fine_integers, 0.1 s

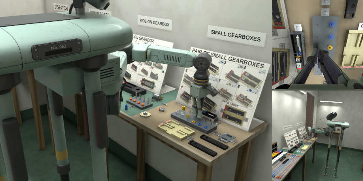R 684 -71 45, 0 0 -100, -100 1 0, 0. Base. Camera -285 -774 628, 60 71 -37, 76 -65 -1
68366,-7074,4474,22101,-22323,-21,35,0,0,0

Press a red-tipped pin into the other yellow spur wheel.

68295,-7079,5474,22107,-22324,-16,3,-4,-12,0
